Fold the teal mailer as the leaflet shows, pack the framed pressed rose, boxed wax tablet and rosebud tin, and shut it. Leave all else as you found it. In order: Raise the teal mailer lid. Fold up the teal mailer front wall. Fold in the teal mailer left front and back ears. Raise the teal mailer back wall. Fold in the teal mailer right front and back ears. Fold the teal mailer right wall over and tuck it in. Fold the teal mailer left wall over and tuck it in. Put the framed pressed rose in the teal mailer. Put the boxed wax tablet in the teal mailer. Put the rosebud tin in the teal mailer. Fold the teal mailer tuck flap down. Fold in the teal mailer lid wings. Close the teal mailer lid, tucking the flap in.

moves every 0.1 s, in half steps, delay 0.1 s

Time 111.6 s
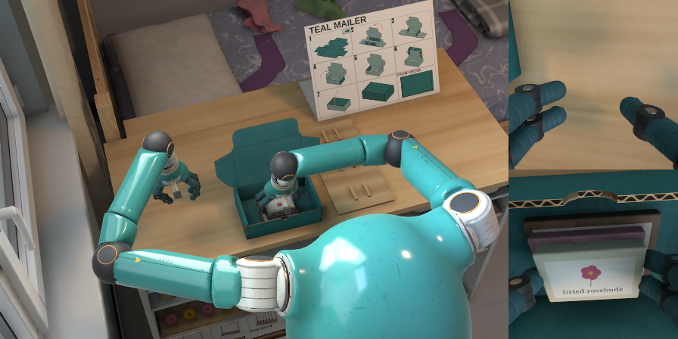C550 R506882540493597525403499475075t500452645i512544647m488544647e584828538 L442857528510599511404513475043t500530645i512471647m488470647e415813451

R500500500t500508500i500493500m500493500
R500494500t500499500i500499500m500499500
R503472499496500499500t500499500i500501500m500501500
R504448499494500498500t500498500i500503500m500503500
R510430501489500496500t500497500i500504500m500504500
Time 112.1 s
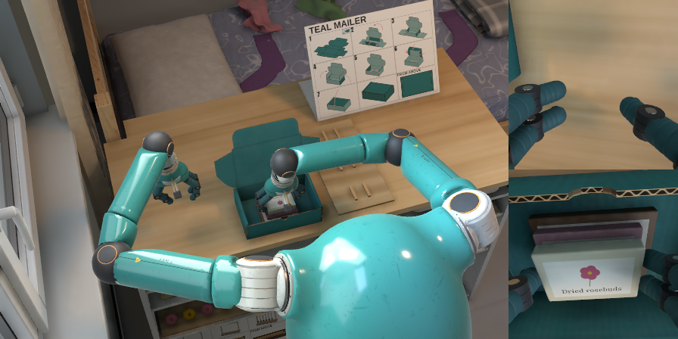C550 R506878540493597523403499475078t500450645i512545647m488545647e584827539 L442857528510599511404513475043t500530645i512471647m488470647e415813451

R522426503484500497500t500493500i500509500m500509500
R555446512480500496500t500491500i500512500m500512500
R594468523478500497500e586486520
R626482532479500499500e628480522
R643482538480500502500e648470512
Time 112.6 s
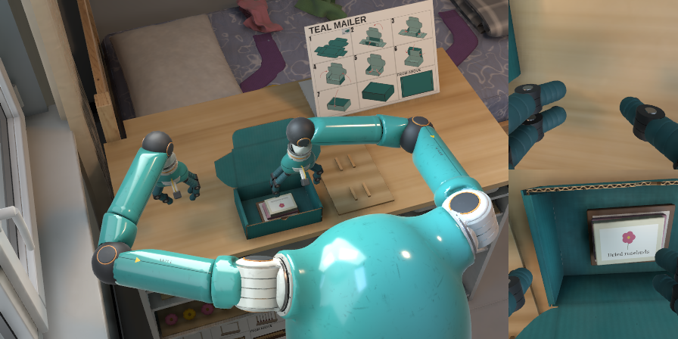C550 R521864543495600508403497475100t500441645i512557647m488558647e594820543 L442857528510599511404513475043t500530645i512471647m488470647e415813451

R646480543486500504500e653476497
R635472545493500508500e644478481
R615470553504500514500
R593466561509500516500
R556478542507498511500
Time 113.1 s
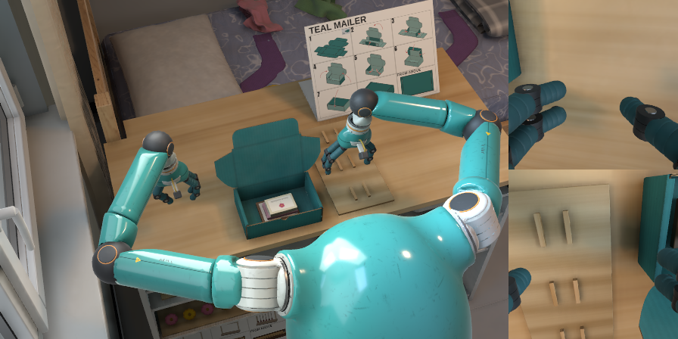C550 R556857556487599503404488475101t500440645i512558647m488559647e633814541 L442857528510599512404513475043t500530645i512471647m488470647e415813451

R520492517
hold
hold
R489490509486516504500t500506500i500496500m500497500 L508490513489486490500i500501500
R477480518470530507500t500513500i500488500m500489500 L518480527478472478500t500496499i500503499m500503499
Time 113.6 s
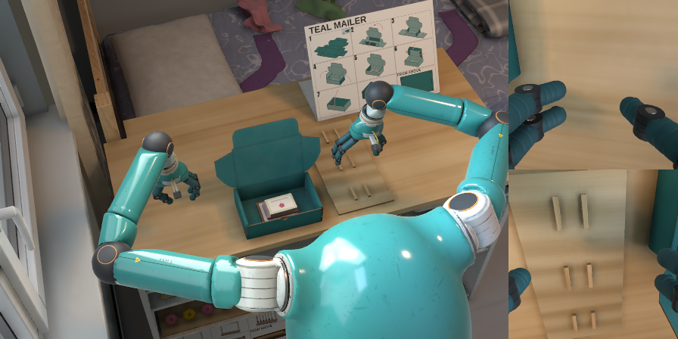C550 R560855559483599504404485475101t500440645i512558647m488559647e641812538 L442857528510599511404513473043t500530645i512471647m488470647e415813451

R471476524461540510500m500489500 L523476539472462471500t500500501i500501500m500501500
R468474525456544511500t500508500i500488500m500489500 L522476541467456468500t500495499i500504499m500504499e526494572
R466470525449550513500t500504500i500488500m500489500 L525472540461450464500t500501500i500500501m500500501e529484571
R466470526444556515500t500503500i500488500m500489500 L526468542458444461500e532478568
R465468528442558516500t500505500i500488500m500488500 L527468545457442458500t500502501e536484563
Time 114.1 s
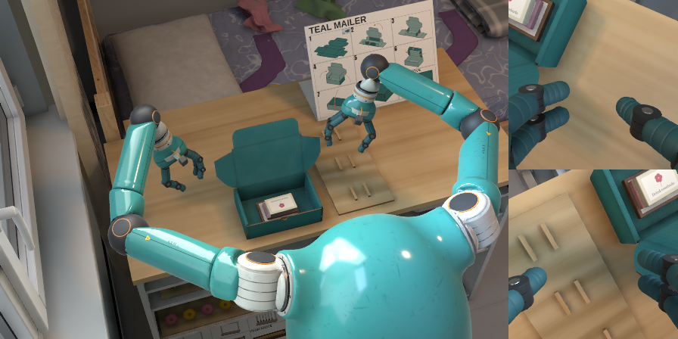C550 R552847565469591473406475524071t500454645i512541647m488543647e632813541 L449849538539592491430523433038t500528645i512473647m488472646e422813469

R465470528439560518500t500507500i500489500m500488500 L527470545456440456500
R465472528437562517500t500509500i500495500m500495500 L525472544456440456500
R466472526440560516500t500512500i500495500m500494500 L526472542455442458500
R467472523442556514500t500501500i500498500m500498500 L526472541457444458500
R470474521447552514500t500506499i500492499m500492499 L526474536460446461500
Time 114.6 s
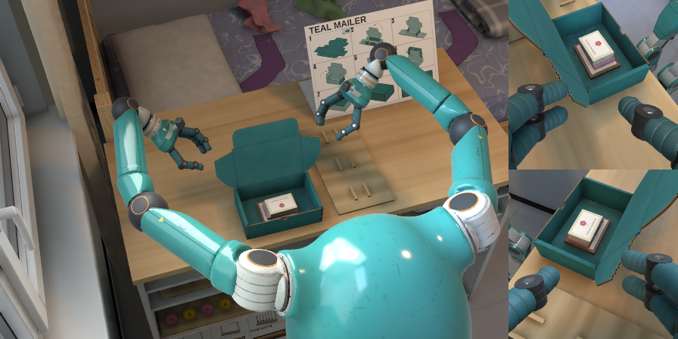C550 R542838572436562455438493579047t500466646i512529647m488531647e626818542 L457840550577564490484505401041t500529646i512472647m488472647e431812483

R470476520451548513500t500504500i500499500m500498500e515520492 L523476533465452465500
R471476518458542511500m500499500 L521478530470458471500
R476480515465534509500t500502500i500500499m500499500 L520482528475466475500
R481486513472528508500t500502500i500501500m500501500 L516484522480472478500
R489490507484516505500 L508490513487484487500
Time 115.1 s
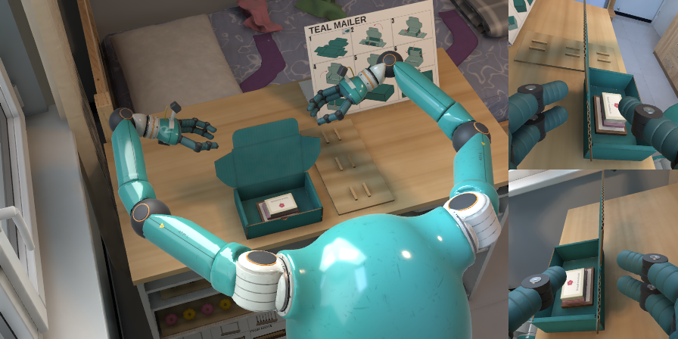C550 R534832577415538464471524593040t500470645i512526646m488527647e629824540 L464834558591540509520476405041t500529646i512472647m488472647e432818483

R497496503
hold
hold
hold
hold
R480508496498500499500t500505500i500495500m500495500 L520510504498498499500t500494500i500506500m500506500
